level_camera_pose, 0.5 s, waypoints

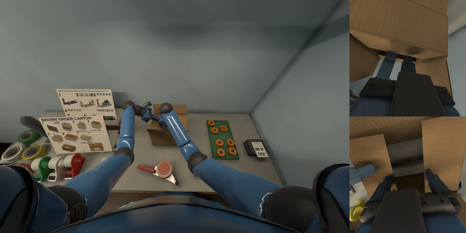R -47 704 466, 1 99 17, 100 0 -4, 94. L -124 691 512, 73 68 6, -8 0 100, 0. Base. Head 0 52. Camera 904, 0 79 61, 100 0 0
R488676366501599517600500496094 L469673378573568506492500600000 B500500500 E500500

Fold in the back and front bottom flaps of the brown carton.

R488676366501598517600500496094 L464663380572569505492500600000
